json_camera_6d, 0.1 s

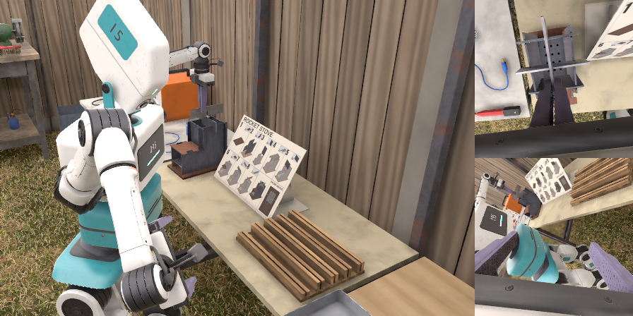R -125 197 972, 7 -2 100, 37 93 -1, 128. L -152 -214 2008, -2 90 43, 57 37 -74, 4. Base. Camera 951, 2 -90 -44
{"right": {"position": [-0.125, 0.197, 0.972], "rotation": [0.927, -0.369, -0.069, 0.369, 0.929, -0.006], "gripper": 0.128}, "left": {"position": [-0.152, -0.214, 2.008], "rotation": [0.822, -0.235, 0.518, 0.569, 0.365, -0.737], "gripper": 0.004}, "base": [0.000, 0.000, 0.000]}

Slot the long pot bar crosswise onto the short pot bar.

{"right": {"position": [-0.126, 0.197, 0.972], "rotation": [0.927, -0.369, -0.069, 0.369, 0.929, -0.006], "gripper": 0.128}, "left": {"position": [-0.151, -0.206, 2.011], "rotation": [0.822, -0.238, 0.517, 0.569, 0.364, -0.737], "gripper": 0.000}, "base": [0.000, 0.000, 0.000]}
